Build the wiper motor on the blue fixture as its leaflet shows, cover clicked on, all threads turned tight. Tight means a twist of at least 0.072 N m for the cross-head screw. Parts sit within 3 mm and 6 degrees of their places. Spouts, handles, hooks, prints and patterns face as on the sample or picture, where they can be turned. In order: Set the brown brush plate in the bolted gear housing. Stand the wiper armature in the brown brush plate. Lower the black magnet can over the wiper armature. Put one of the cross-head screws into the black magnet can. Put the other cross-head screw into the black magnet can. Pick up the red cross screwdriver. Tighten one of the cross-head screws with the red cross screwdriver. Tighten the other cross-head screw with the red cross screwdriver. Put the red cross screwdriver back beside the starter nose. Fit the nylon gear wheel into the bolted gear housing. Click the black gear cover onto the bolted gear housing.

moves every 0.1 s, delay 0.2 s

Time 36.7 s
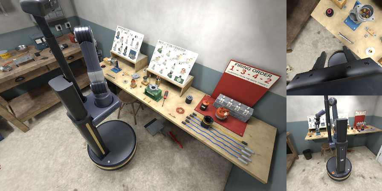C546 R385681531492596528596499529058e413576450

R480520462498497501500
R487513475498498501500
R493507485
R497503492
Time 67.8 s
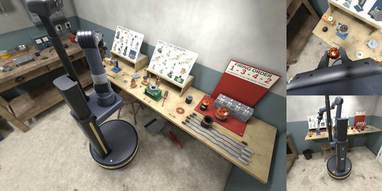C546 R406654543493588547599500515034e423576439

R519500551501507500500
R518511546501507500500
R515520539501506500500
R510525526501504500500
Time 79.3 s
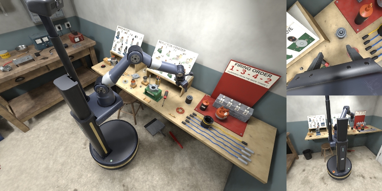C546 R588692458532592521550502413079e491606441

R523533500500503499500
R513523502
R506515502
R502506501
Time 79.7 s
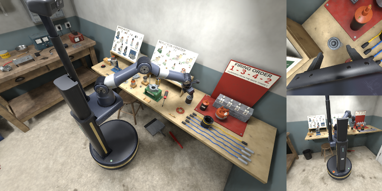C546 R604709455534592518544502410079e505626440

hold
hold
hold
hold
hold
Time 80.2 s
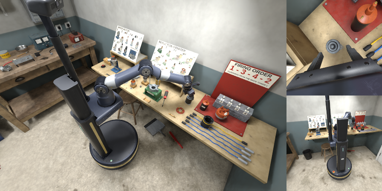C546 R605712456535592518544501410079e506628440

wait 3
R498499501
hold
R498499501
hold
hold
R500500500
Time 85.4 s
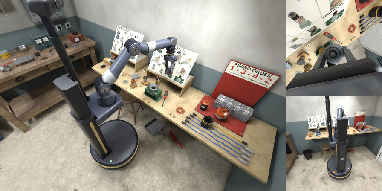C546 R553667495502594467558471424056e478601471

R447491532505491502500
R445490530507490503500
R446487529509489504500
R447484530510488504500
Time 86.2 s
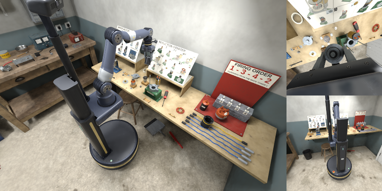C546 R507658523504599487580489441056e448584467

R450484533509492498500
R449484532509493498500
R448486531509494497500
R448488529509495497500
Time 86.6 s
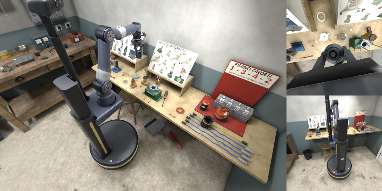C546 R485651538508600503586494450056e437580463

R445490529509495498500
R446493528508495498500
R446498528508495498500
R446502529508495499500
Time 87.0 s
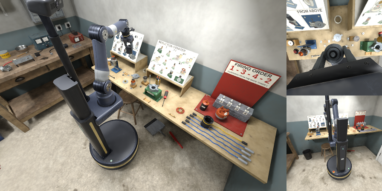C546 R461647551512598516590496456056e430579461

R447508530508496499500
R449514530508496499500
R452520529507496499500
R457524527506497499500
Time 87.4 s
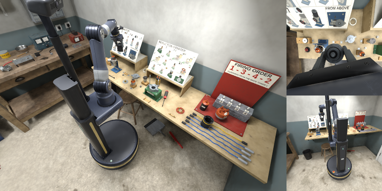C546 R437650564513595528592498462056e425579465

R465526521504498499500
R475526514503498500500
R487521507
R496513502
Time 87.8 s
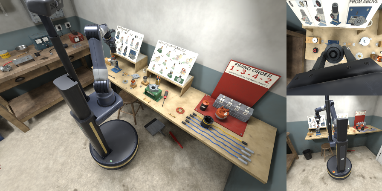C546 R420661574514593535594499466056e420583474

R500506499
hold
hold
hold
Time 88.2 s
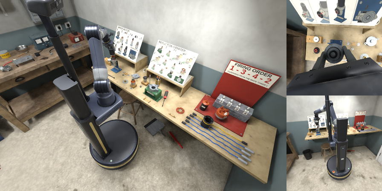C546 R417667575513592536594500466056e420583475

R501498499
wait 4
R501498498
R502498498
hold
hold
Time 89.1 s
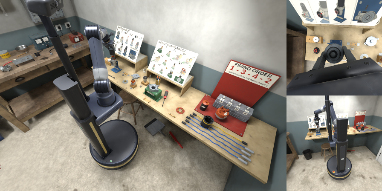C546 R418667575513592536594500466056e420583475

hold
R501501498
R501504498
R501510499
R501516499
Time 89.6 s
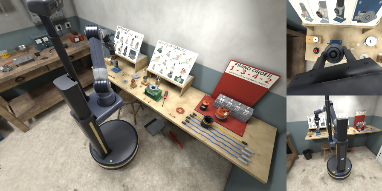C546 R418668575513592536594500466056e420583476

R502520499
R501520498
R500516498
R500510499
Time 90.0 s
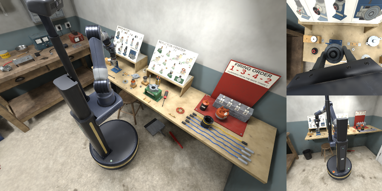C546 R419677575513592536594500466056e420585479

R501509498500499499500
hold
R501509498499500499500
hold
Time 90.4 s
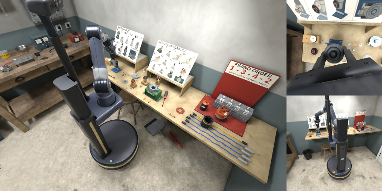C546 R418677575513592538594500467056e420585479

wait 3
R501511499
R501513499
R500515499498500498500
R500517499
R500519498
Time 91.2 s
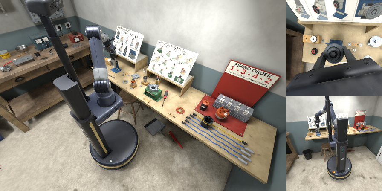C546 R419678575513591539594501467056e420585479

R500520497
R501508499499500499500
R501511499
R501513500
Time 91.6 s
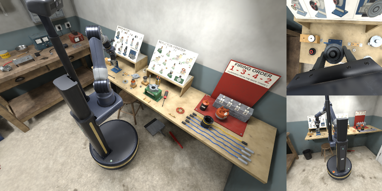C546 R418682575515591538594498466056e419586481

R501515500
hold
hold
hold
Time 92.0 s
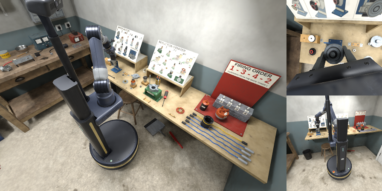C546 R418682575514591538594499467056e419586481

hold
R502511501
R502509501
R502506501
R502504501
R502503501
hold
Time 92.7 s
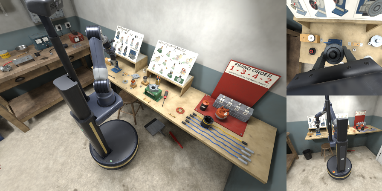C546 R418682575514592537594499467056e419586481

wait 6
R502503501500500500500
R502504502500499500500
R502506503500498500500
R502508503501497501500
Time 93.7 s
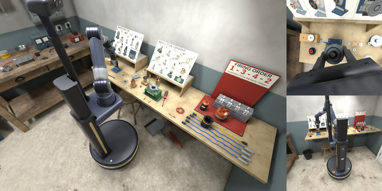C546 R418682575514592537594499467056e419586481

R502510504
R501511504
R501511504499499501500
hold
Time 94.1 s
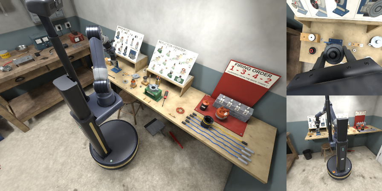C546 R418682575513592538595499469056e420586481

hold
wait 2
R501508504
R501506504
R501503504
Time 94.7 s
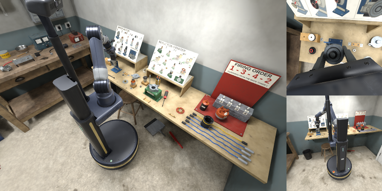C546 R418682575513592537595499469056e420586481

R501500503
R501498503
R501497503
R501496503
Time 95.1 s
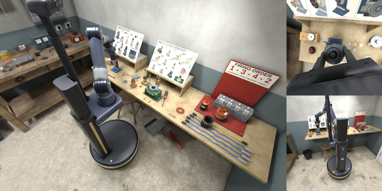C546 R418682575512593536595499470056e420586481

hold
hold
hold
hold
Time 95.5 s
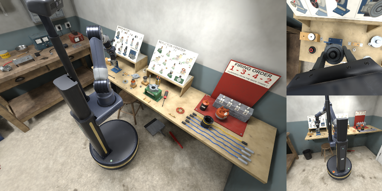C546 R418682575512593535595499470056e420586481

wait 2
R501497503505498500500
R501497504507496499500
R501500504506497499500
R501503504
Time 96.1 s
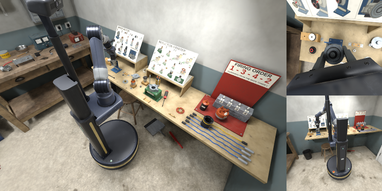C546 R418682575511591539596500473056e420586480

R501506504
R501507503
hold
hold
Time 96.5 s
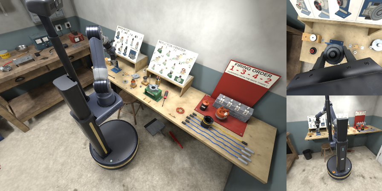C546 R418682576512590542596500473056e420585480

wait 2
R501506503
R501505502
R501502501
R501500500501500500500
R501497499
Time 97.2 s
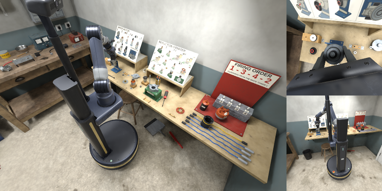C546 R418682576512590542596500473056e420585480

R501496499502499499500
R501495500504498499500
R500495500504498499500
R501496499503498500500
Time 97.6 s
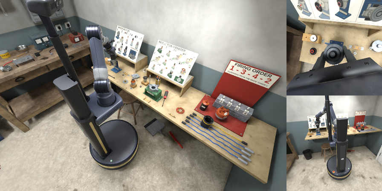C546 R418682576512589545597500475056e420585478

hold
R501498499500500500500
hold
hold
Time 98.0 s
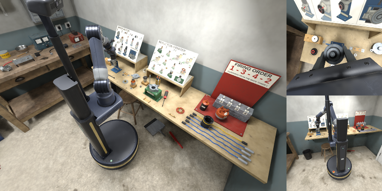C546 R419681576512587547597500476056e420584478

R500499498
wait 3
R500499499
R500501498
R500503498
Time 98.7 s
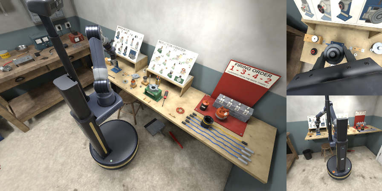C546 R418681576512588547597500476056e420584478

R500505499
R500504499
R500504498500500500500
R501501498
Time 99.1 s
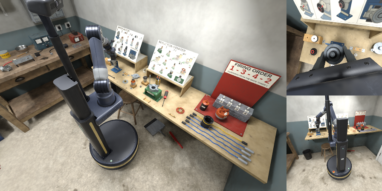C546 R418683576512587547597500476056e420585479

hold
hold
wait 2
R500500499500500500520
hold
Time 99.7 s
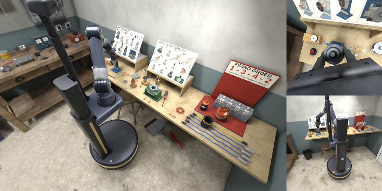C546 R418684576512587547597500476056e420585479

hold
hold
hold
hold
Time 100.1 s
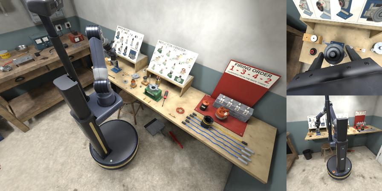C546 R418684576512587547597500476076e420585479

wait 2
R500494495
R499487491
R498477485
R497471480499499500489
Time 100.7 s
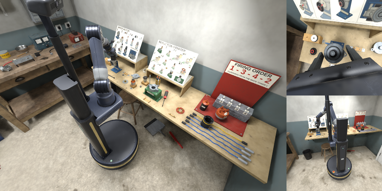C546 R418681574512587547597500476076e420584476

R499474473496498501500
R503485469492497502480
R513500469489496503500
R523514471487496503486
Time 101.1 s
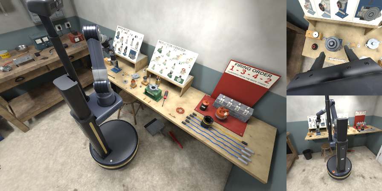C546 R418672563509590542598500479056e421579465

R532529480488497503500
R536539490490499502486
R537548499492500501500
R535552505494500500488
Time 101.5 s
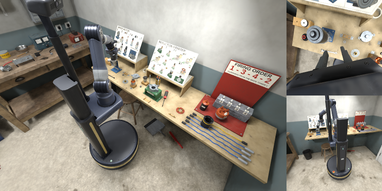C546 R430683555503596526599501484034e425581468

R531554511496501500500
R525554513
R517549512499501500500
R510541509
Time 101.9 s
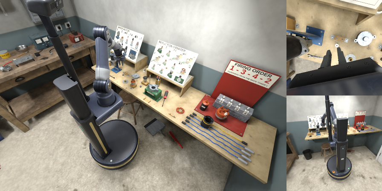C546 R443706559502598519599501483022e432590488

R505528505
R502516502
R500507501
hold
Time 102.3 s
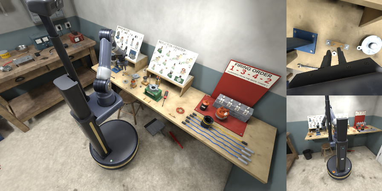C546 R446720562503598519598501482022e435598497

R500499499
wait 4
R500501499
R501505501
R501512503
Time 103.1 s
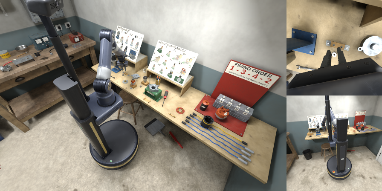C546 R446721563503598519598501482022e435598498

R501516504501500499500
R501518503
R501516503500500500497
R501512502
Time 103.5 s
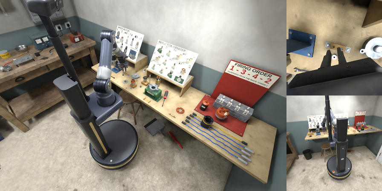C546 R446726564504598520598500482022e436603502

R500507501
R500503499
hold
hold
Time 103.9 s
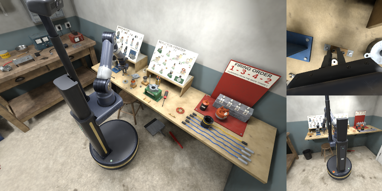C546 R446731565503598519598500482019e437606505

R500499499501500500481
hold
R500499499500500500500
hold
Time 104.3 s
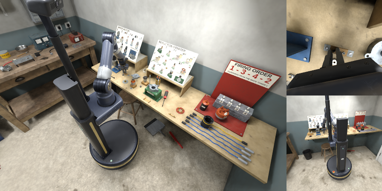C546 R446732565503598520598500482009e437605505

hold
hold
R500494499
R501487499
R501476499500501500500
